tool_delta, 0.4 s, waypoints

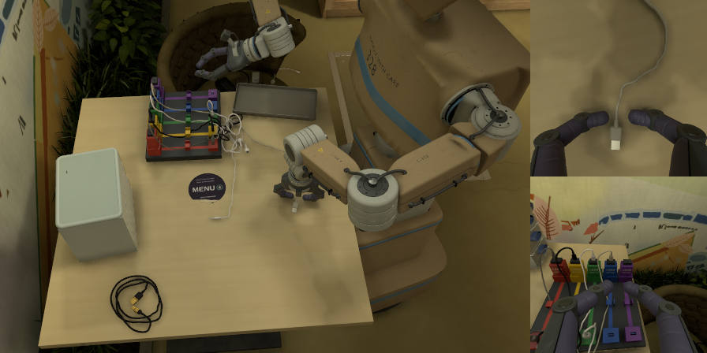R -162 944 1013, -88 46 5, 2 -6 100, 12, tips 0 -15 146, 0 14 146. L 102 1120 713, 3 98 20, 99 0 -14, 22, tips 0 20 130, 0 -19 131. Base. Camera 1124, 1 82 57, 100 -1 0

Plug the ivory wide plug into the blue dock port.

R500500500500500500501t500500500i500500499 L501500452505507510501t500501500i500500500 B500500500
